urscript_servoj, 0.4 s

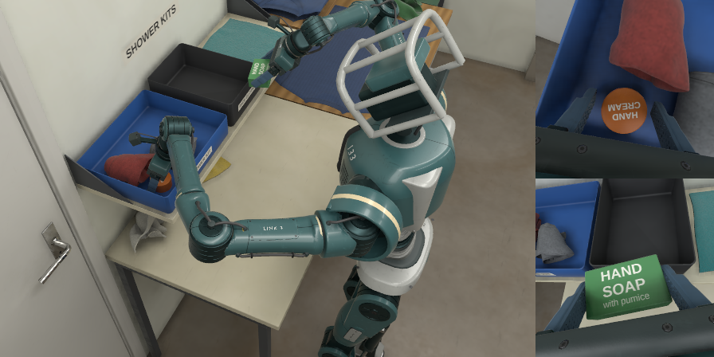R joints 111 57 -81 126 -102 81 59, 463 -174 1280, 68 16 -72, 22 -98 -1, 90. L joints 99 36 -90 86 -102 84 -122, 591 189 1155, 36 6 -93, 13 -99 -1, 72. Torso joints 503. Base. Camera -75 937 2255, 28 -59 -76, -91 -41 -1
servoj([1.9421, 0.9932, -1.4153, 2.2017, -1.7785, 1.4114, 1.0354]) # right
rq_move(46) # right
servoj([1.7228, 0.6290, -1.5746, 1.5039, -1.7773, 1.4697, -2.1271]) # left
rq_move(89) # left
set_torso([0.503])
set_base([0.000, 0.000, 0.0000])

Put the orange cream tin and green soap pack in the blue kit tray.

servoj([1.9081, 0.8245, -1.4431, 2.0582, -1.8501, 1.3947, 1.0607]) # right
rq_move(54) # right
servoj([1.8331, 0.6390, -1.5175, 1.4962, -1.6860, 1.6133, -2.1169]) # left
